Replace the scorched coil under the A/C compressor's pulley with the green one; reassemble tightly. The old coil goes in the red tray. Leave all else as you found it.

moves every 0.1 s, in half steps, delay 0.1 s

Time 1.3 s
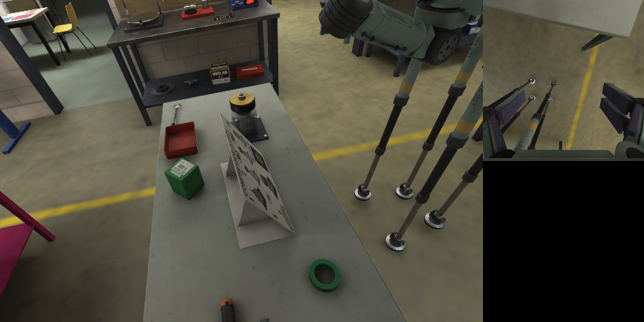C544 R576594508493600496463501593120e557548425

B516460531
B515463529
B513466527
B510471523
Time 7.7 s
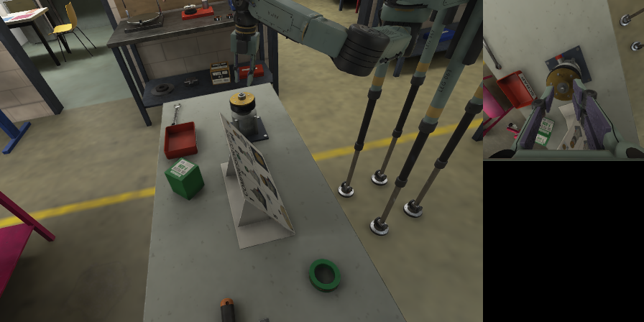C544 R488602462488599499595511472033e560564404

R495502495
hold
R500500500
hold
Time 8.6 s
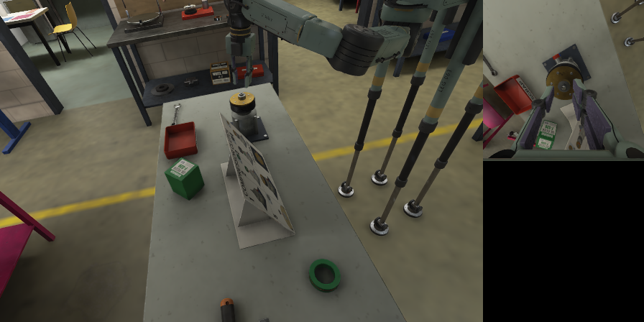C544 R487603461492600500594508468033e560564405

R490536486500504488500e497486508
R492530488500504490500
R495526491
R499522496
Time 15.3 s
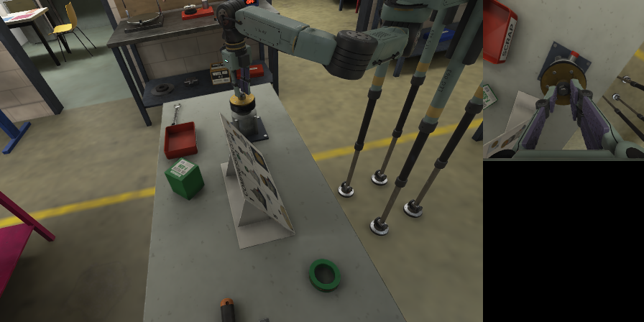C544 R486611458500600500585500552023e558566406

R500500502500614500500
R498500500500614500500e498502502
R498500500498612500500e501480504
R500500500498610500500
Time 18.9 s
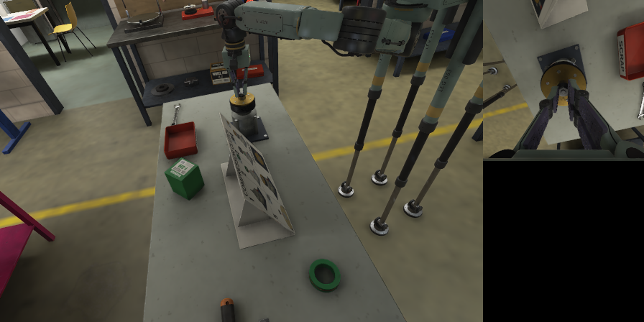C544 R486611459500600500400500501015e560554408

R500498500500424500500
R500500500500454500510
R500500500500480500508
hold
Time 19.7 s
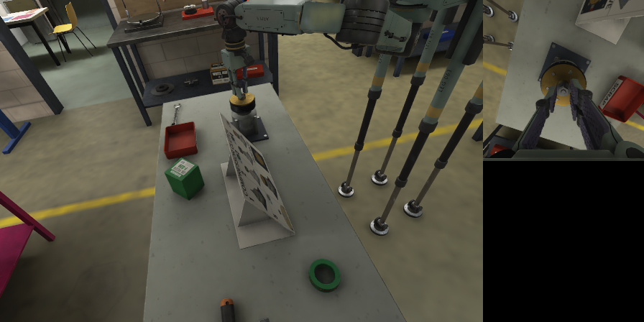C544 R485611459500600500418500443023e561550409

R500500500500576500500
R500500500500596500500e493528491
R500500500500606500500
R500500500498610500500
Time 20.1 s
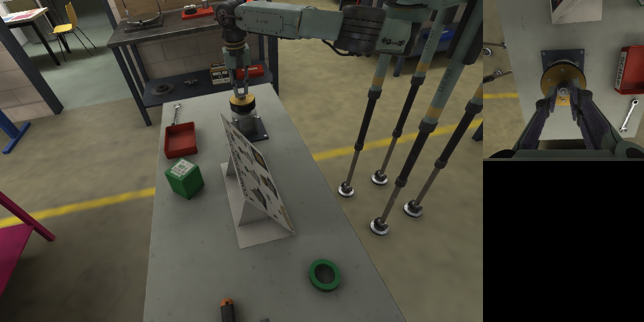C544 R486611459500600500400500496023e560554408

R500500500498610500500
R500500500500614500500
R500500500500612500500
R500500500500612500500
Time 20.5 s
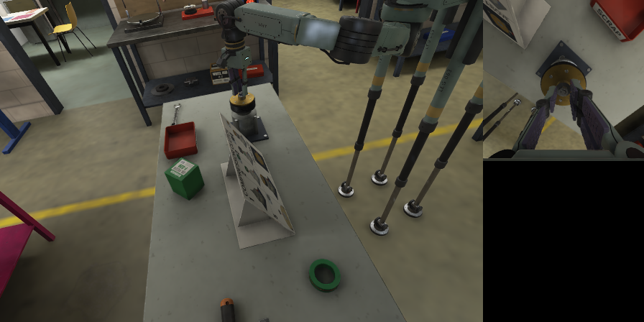C544 R486611459500600500430500571023e559559407

R500500500500610500500
R500500500500612500500
R500500500500612500500e494526497
R500500500500612500500
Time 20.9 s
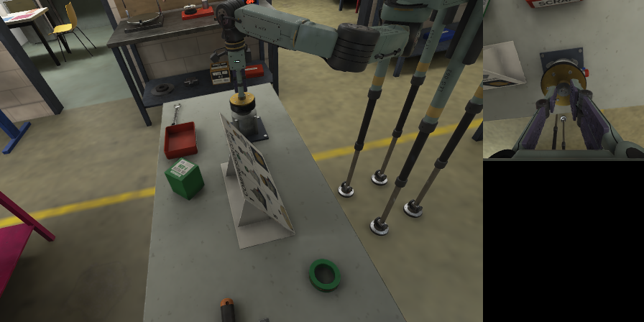C544 R486611458500600500505500600023e558563406

R500502500500612500500
R500500500500612500500e500498500
R500500502500614500500e502486502
R500500500500612500500
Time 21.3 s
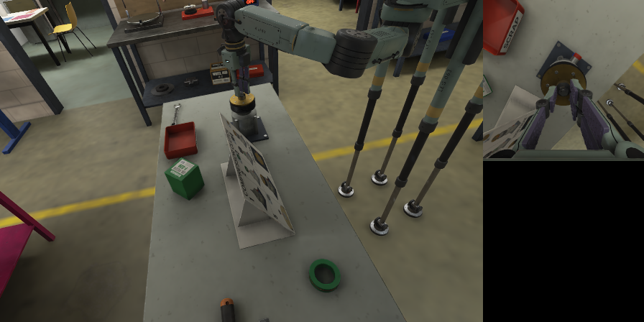C544 R486611459500600500577500564023e557566406

R500500500500612500500
R500500500500612500500
R500500500500612500500e502486502
R500500500500614500500
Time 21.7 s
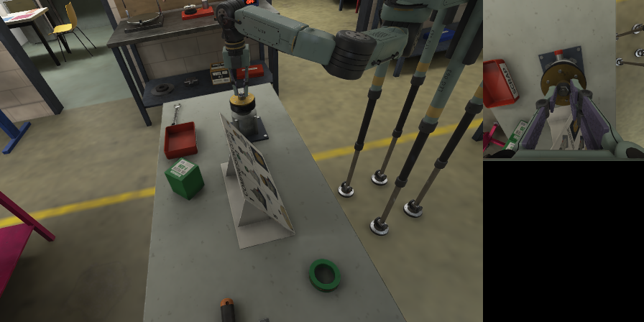C544 R486611459500600500599500486023e557567406

R500498500500612500500
R500500500500610500500
R500502500500610500500e500498500
R500502500500602500500e504484501
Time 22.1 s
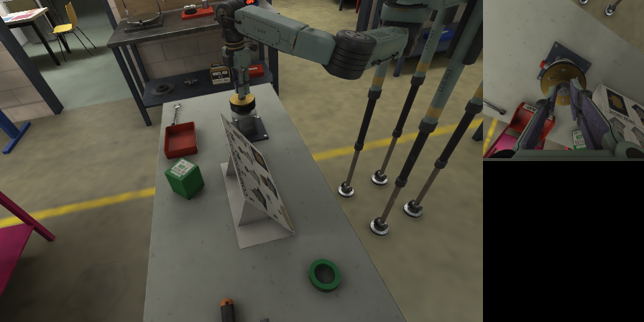C544 R486611459500600500557500418023e557567406

R500500500500588500487
R500500500500550500500
R500500500500512500500
R500498500500478500500
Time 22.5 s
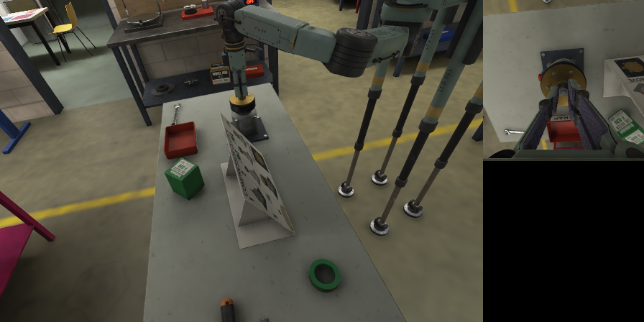C544 R485611459500600500509500400015e557566406

R500498500500450500500
R500498500500424500500
R500498500500402500500
R500498500500392500500
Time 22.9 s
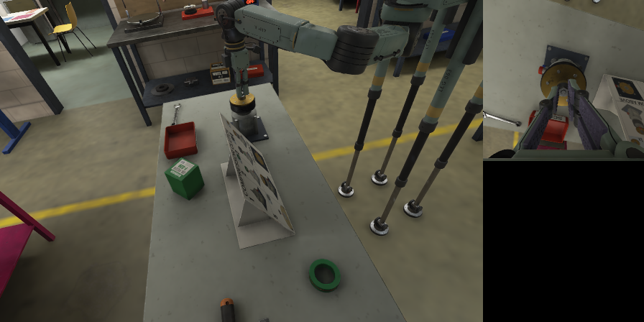C544 R486611459500600500550500413015e558564406

R500498500500388500500
R500498500500388500500
R500498500500388500500
R500498500500390500500
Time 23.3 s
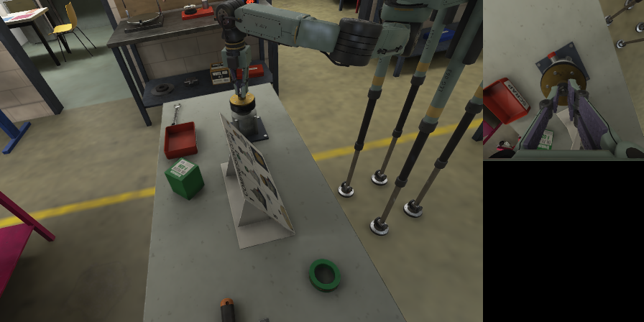C544 R486611459500600500597500477015e559560407

R500498500500390500500
R500498500500392500500
R500498500500390500500
R500498500500388500500e500498502
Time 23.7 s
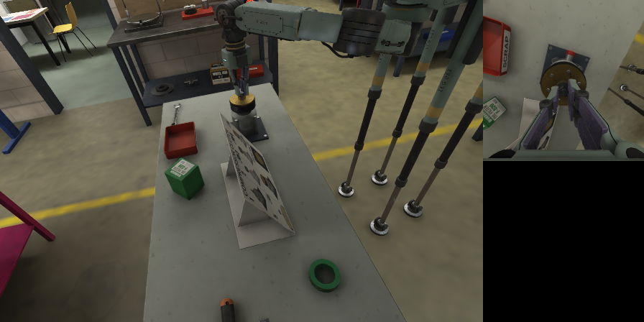C544 R486611459500600500578500563015e560554408

R500498500500388500500
R500498500500390500500e500496502
R500498500500390500500e498504500
R500498500500388500500
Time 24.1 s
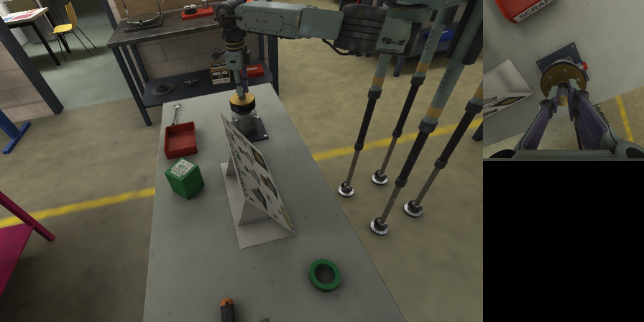C544 R486611459500600500517500599015e561554408

R500498500500388500500e498502500
R500498500500388500500e498506498
R500498500500390500500
R500498500500390500500e500498502
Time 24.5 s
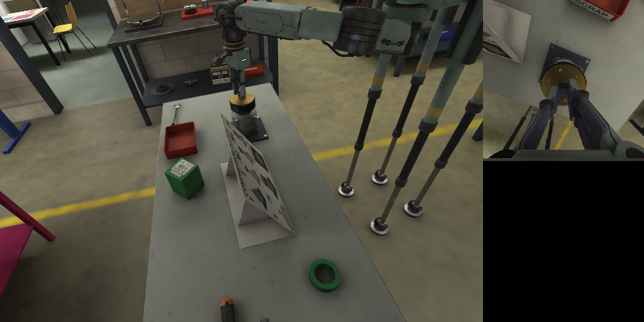C544 R486611459500600500439500579015e560555408

R500498500500390500500e498506500
R500498500500390500500
R500498500500392500500e498502500
R500498500500390500500e498506498
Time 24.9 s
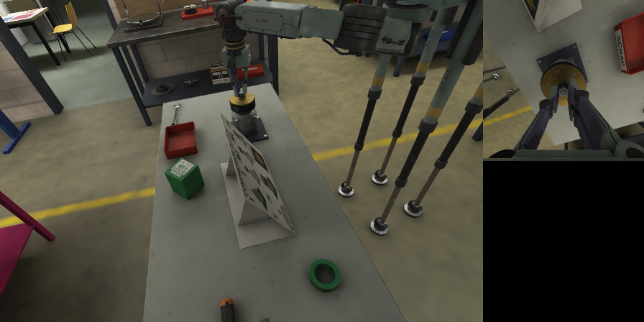C544 R486611459500600500401500510015e561553408

R500498500500394500500
R500498500500422500500
R500498500500454500510
R500498500500480500508
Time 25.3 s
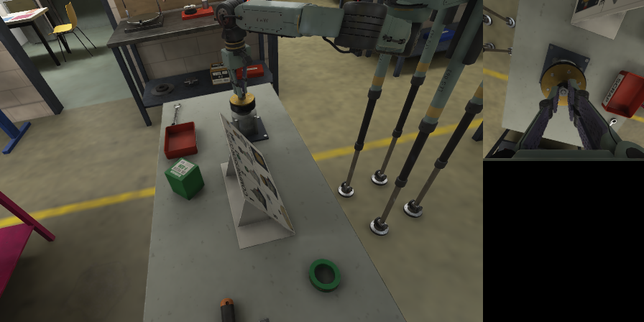C544 R486611459500600500415500448015e561553408

hold
hold
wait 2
R500500500500536500500
R500500500500574500500
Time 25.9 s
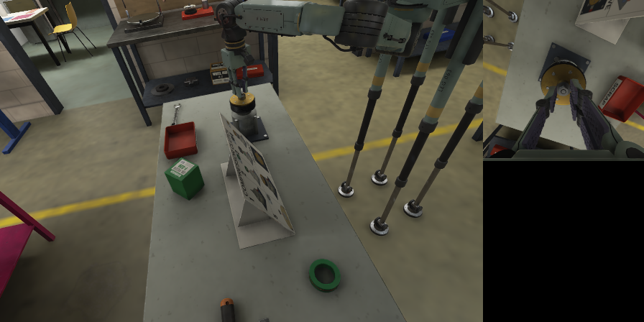C544 R486611459500600500417500444023e561552409

R500502500500598500500
R500502500500606500500
R500500500500612500500
R500500500500612500500
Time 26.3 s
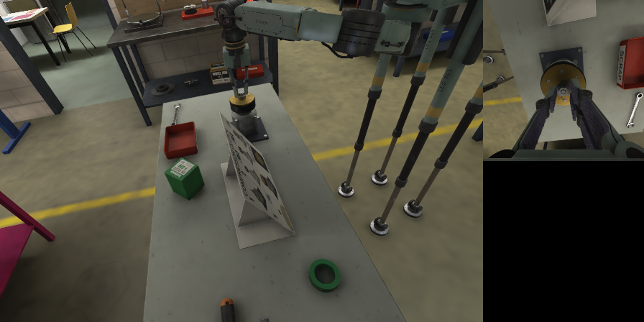C544 R486611459500600500400500506023e560556407

R500500500500612500500e493528495
R500500500500610500500
R500500500500610500500
R500500500500614500500
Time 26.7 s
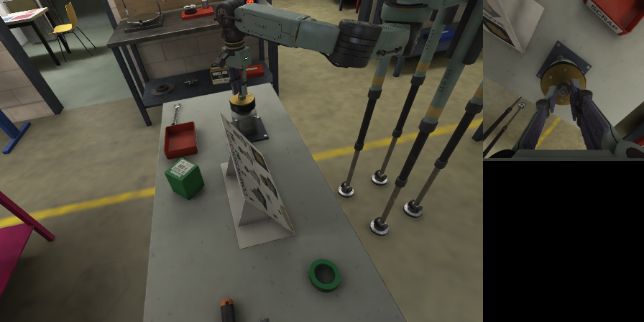C544 R486611459500600500437500577023e559561406

R500500500500614502500
R500500500500614502500
R500500500498612500500
R500500500498610500500e498502502
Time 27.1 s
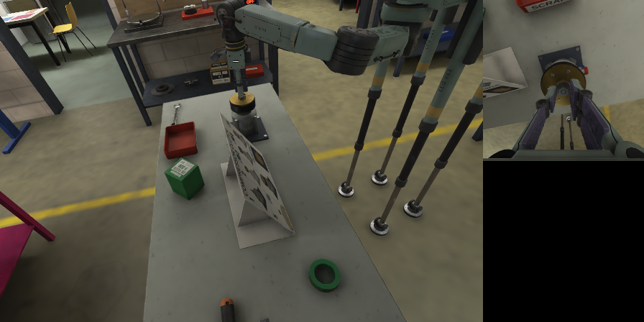C544 R486611459500600500516500599023e558565406

R500500500500610500500e502492500
R500500500500612500500
R500500500500612500500
R500500502500614500500
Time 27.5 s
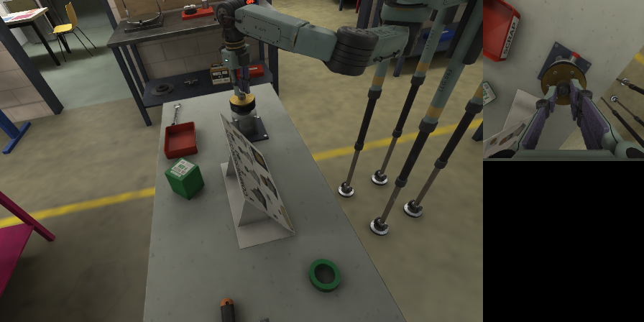C544 R486611458500600500588500547023e557566406

R500500500500612500500e502488502
R500500500500614500500
R500500500500612500500
R500500500500612500500
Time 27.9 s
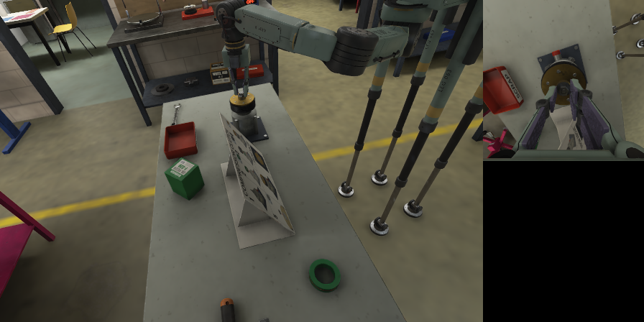C544 R486611459500600500597500476023e558565406

R500500500500612500500e502486502
R500500500500612500500
R500500500498604500500
R500502500500590500487
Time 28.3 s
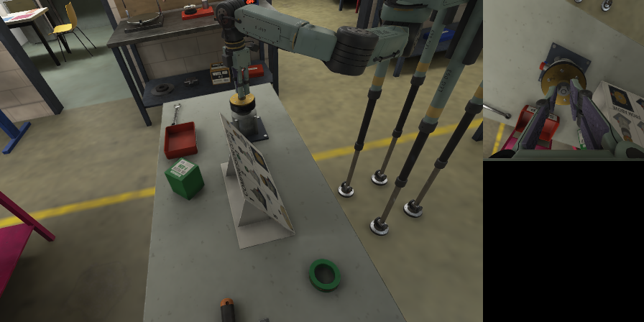C544 R486611459500600500549500413023e558565406

R500500500500552500500
R500500500500512500500
R500500500500478500500
R500500500500450500500
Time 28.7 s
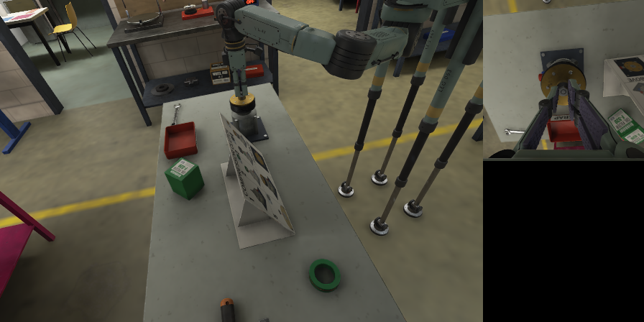C544 R486611459500600500510500400015e557567406

R500500500500422500500
R500500500500402500500
R500500500500392500500
R500500500500390500500
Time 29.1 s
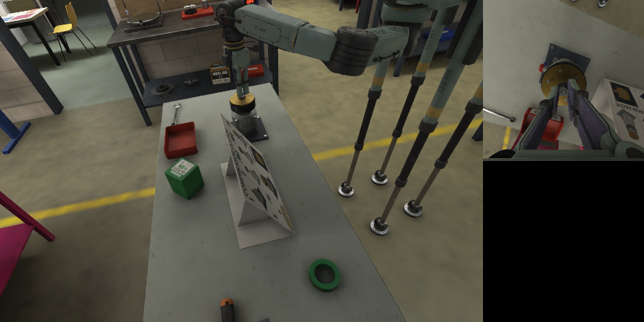C544 R486611459500600500566500425014e558564406

R500500500500388500500
R500500500500392500500
R500500500500388500500
R500500500500390500500
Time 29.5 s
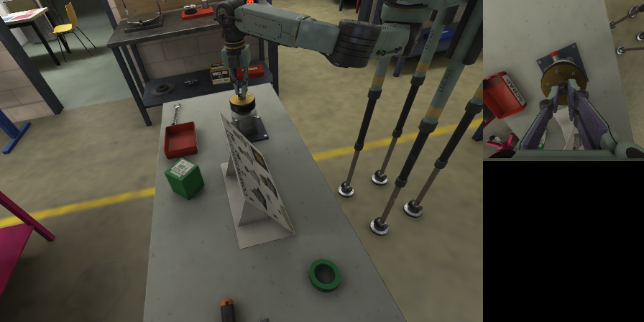C544 R485611459500600500599500488014e559560407

R500500500500390500500
R500500500500390500500
R500500500500390500500
R500500500500388500500e502494500
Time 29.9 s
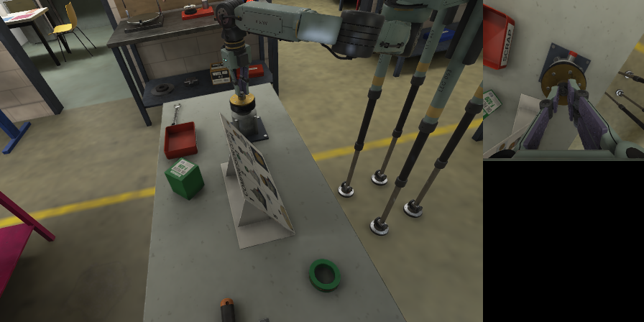C544 R485611459500600500578500563014e560556408

R500500500500390500500
R500500500500388500500e502492502
R500500500500388500500e498504500
R500500500500390500500
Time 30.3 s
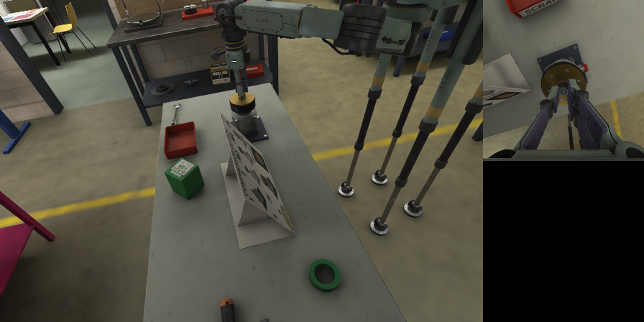C544 R486611458500600500496500600014e560554408

R500500502500390500500e500502500
R500500502500388500500e498508498
R500500500500390500500
R500500500500388500500e500498500
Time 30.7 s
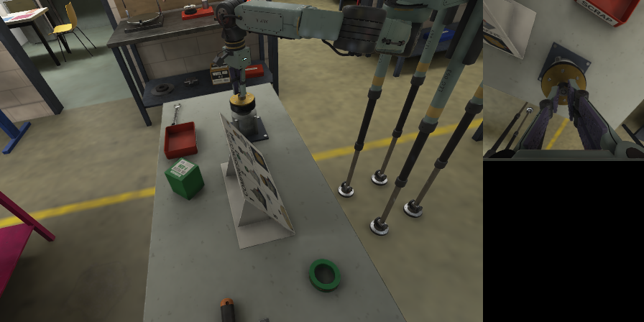C544 R486611458500600500432500573014e560554408

R500500500500388500500e498506500
R500500500500390500500
R500500500500390500500
R500500500500396500500
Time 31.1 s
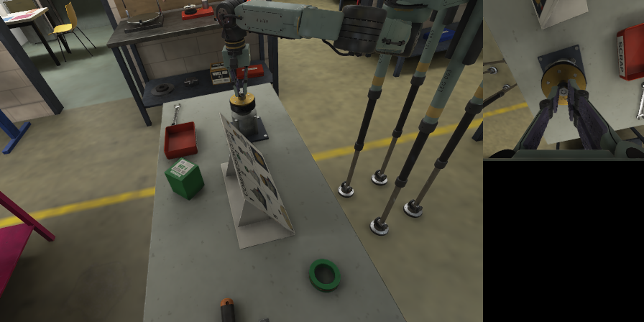C544 R486611459500600500400500500014e561553408

R500500500500422500500
R500500500500456500510
R500500500500480500509
hold
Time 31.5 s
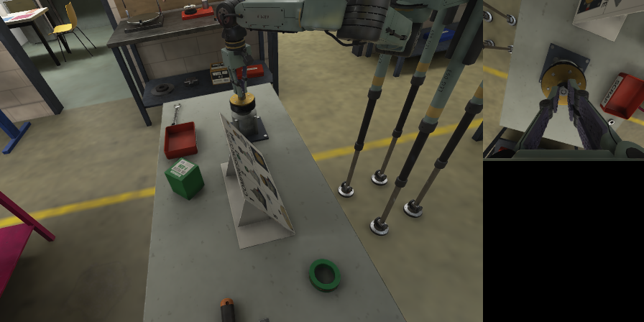C544 R486611459500600500417500445018e562548410

hold
hold
hold
R498500500500538500500
R498500500500576500500
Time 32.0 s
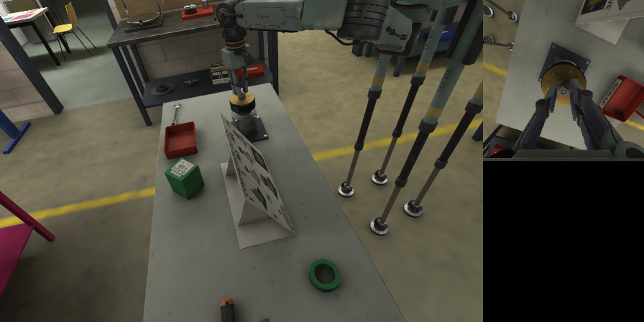C544 R486611459500600500417500444023e562548410

R500500500500594500500e491530490
R502500500500602500500
R500500500500604500500
R500500500498604500500
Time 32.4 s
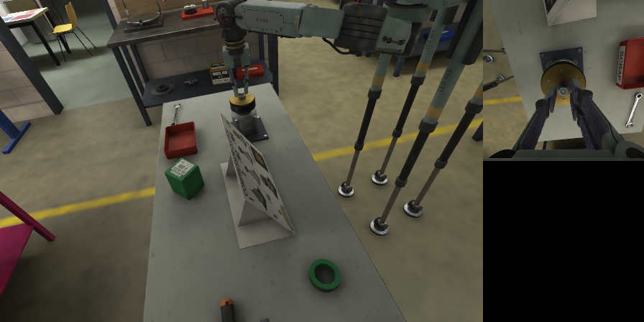C544 R486610459500600500400500505023e561554408

R500500500498604500500
R500500500500604500500
R500500500500606500500
R500500500500606500500
